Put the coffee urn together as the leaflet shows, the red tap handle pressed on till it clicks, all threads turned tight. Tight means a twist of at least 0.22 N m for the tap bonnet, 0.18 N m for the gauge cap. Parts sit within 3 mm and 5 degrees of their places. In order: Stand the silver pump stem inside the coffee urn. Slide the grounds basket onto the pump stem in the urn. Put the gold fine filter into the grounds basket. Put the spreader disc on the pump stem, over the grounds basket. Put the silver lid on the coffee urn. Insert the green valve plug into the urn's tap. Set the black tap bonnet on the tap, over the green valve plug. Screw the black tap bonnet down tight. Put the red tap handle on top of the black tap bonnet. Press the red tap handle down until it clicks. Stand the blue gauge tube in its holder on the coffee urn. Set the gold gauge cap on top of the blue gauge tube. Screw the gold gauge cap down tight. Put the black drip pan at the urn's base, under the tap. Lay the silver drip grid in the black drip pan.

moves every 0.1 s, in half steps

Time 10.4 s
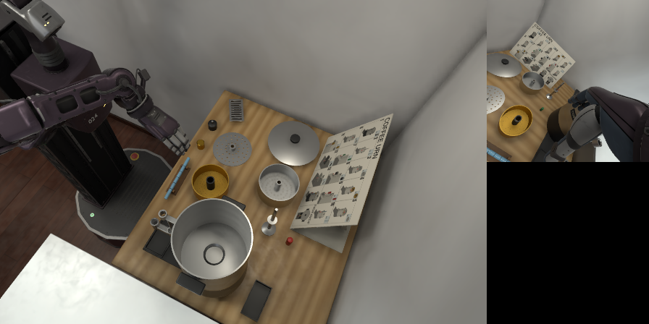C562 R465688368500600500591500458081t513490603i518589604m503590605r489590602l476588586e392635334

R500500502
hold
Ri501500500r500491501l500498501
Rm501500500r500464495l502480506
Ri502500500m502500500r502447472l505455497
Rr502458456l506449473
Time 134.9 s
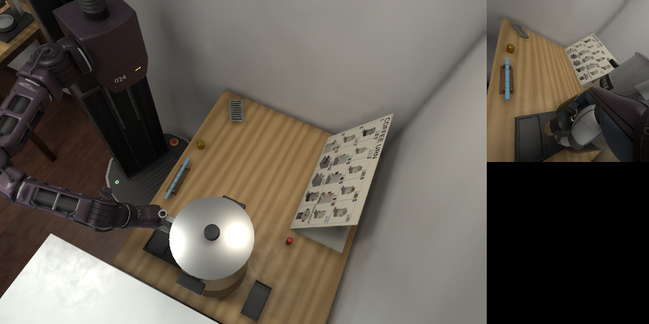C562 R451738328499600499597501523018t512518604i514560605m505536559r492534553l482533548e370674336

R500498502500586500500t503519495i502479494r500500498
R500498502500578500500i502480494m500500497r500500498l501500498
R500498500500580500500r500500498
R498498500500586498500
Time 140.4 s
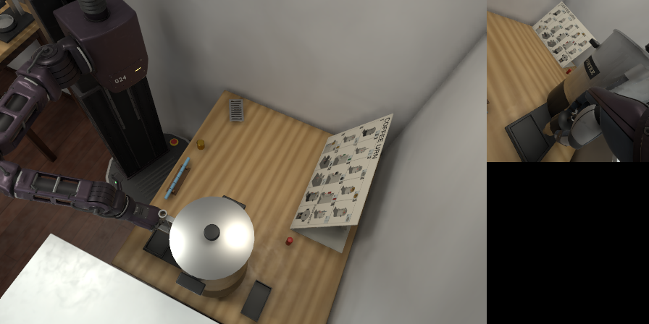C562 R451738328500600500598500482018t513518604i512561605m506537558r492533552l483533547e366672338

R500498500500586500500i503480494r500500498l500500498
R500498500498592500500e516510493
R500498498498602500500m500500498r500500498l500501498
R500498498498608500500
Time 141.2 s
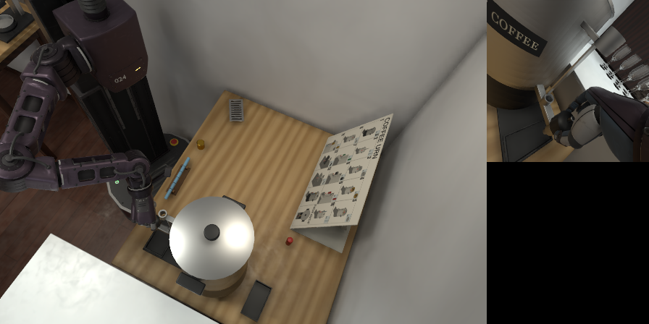C562 R451738328500600501508501400018t513518604i514560605m506537553r492534548l482535543e385671334

R496496500498552502500e579418511
R496496500498526500500
R496496500500508500500i502482495r500501499
hold
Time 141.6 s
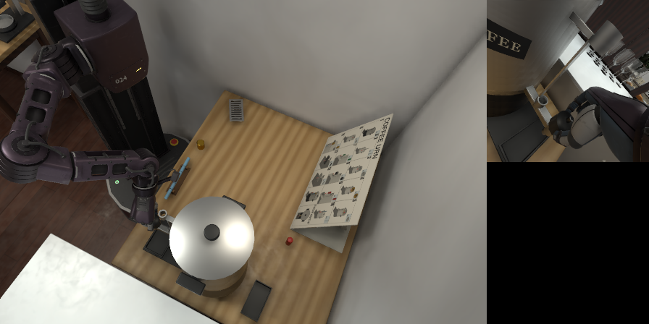C562 R451738327500600500491500400019t514517605i514559605m506538553r492534547l482535543e396660336

hold
R500498504
hold
hold
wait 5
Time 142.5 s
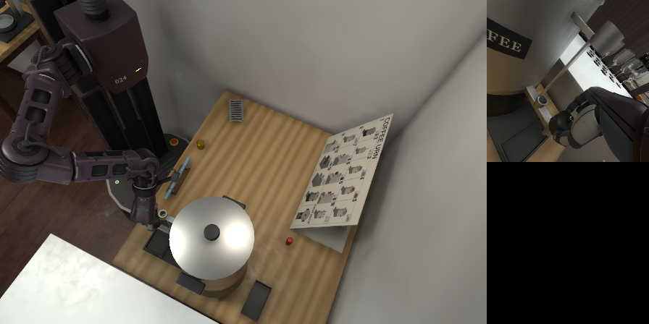C562 R451738327500600500491500400019t514517605i514559605m506538553r492535547l482535543e396660336

R500498502t501518495i501484495r500501500
R498498500500496500500t500508499i500493499e500490502
R498498500500476500500t500499500i500501500r500499500e484486501
R500498502500450500500t500498500i500503500r500499500
R500500502500420500500t499496500i500504500
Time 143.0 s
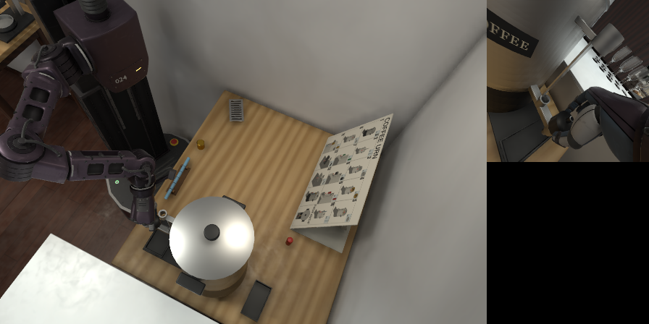C562 R451738327499600500508500400022t514515605i514561605m506538553r492535547l482535543e393659336

R502500504500398500500i500504500e392536497
R502498504500388498500t500497500e380560504
R500498502500386498500t500499500i500502500m500499503r500500502l500499502e390554511
R500498502500396498500t499500500i499501500m500500505r500499505l500499503
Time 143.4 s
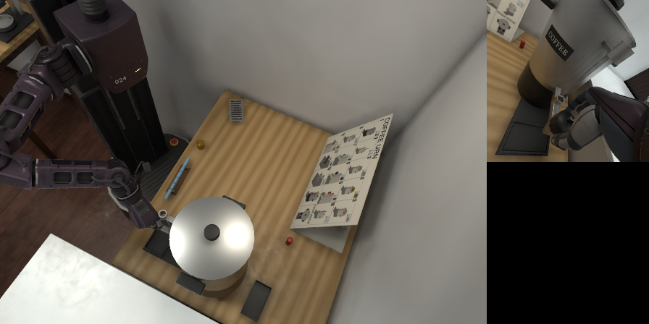C562 R451738328499600500565501424027t514512605i514565605m506537553r492535547l482535543e372667336

R502498504500406500500i499501500m500500506r500499504
R502496504500416500500i499501500m500500505l501499504
R502496502500426498500m500500504r500500502e502488500
R502498500500434498500m500500503l500500503e498516498
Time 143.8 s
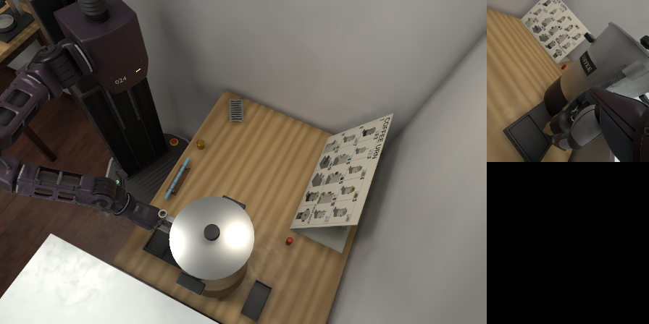C562 R451738328499600500599501483027t513512605i513566605m506537560r492534552l482533548e369664337

R500500500500436500500r500500502e498542496
R500502504500424500500r500500502l500500501
R500498506500408500500
R502498508500404498500r500500502
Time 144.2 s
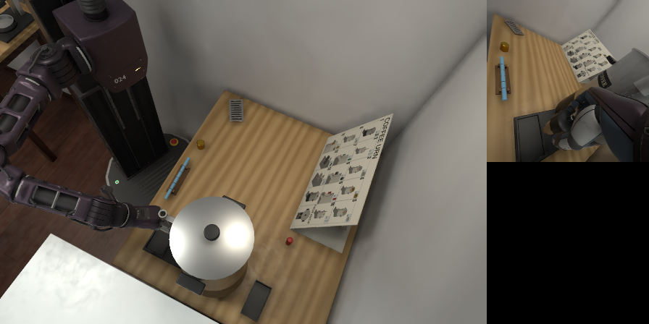C562 R451738327499600500594501534027t513512605i513566605m506537562r492534554l482533550e371672336

R502498506502416498500e544540493
R500498504502440498500
R498500504500468500500
hold
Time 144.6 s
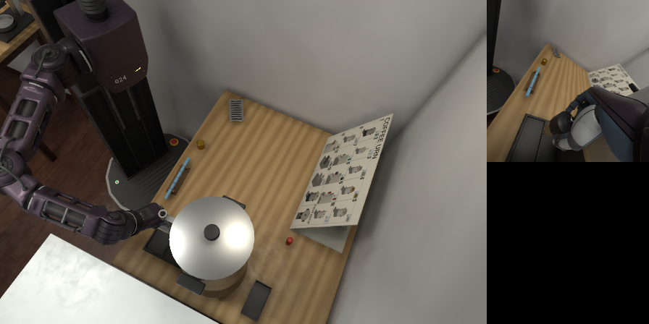C562 R451738328500600501571499571027t513512605i513566605m506537562r492534556l482533550e378678335

hold
R500498502
Rt500505500i500495500
hold
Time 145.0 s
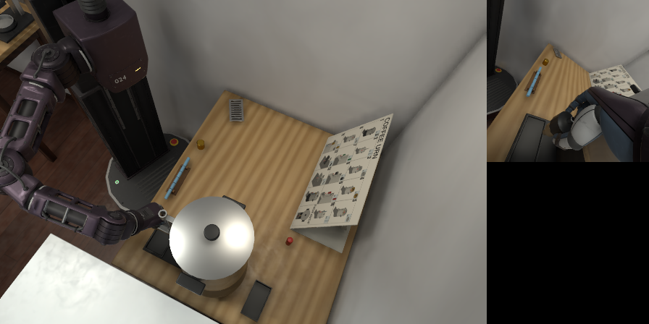C562 R451738328500600500570500571023t513514605i513563605m506537562r492534556l482533550e378678335

Rt500506500i500495500
Rt500505500i500495500
R500500502500504500500t500504499i500496499
R500500502500522500500t500511497i501489497m500500498r500500498l500500499
R500500502500548500500t501518495i502482495m500500497l501500498
